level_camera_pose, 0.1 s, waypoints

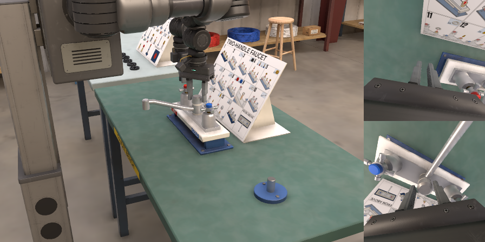R 41 512 1310, 0 100 0, -88 0 48, 43. L -9 523 1548, 0 100 0, 36 0 -93, 15. Base. Camera 1505, -1 42 91, 100 2 0
R510628577500600500412500548043 L498631637500600500536500407015 B500500500

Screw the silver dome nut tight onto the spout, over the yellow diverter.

R510624577500600500412500547043 B501500500
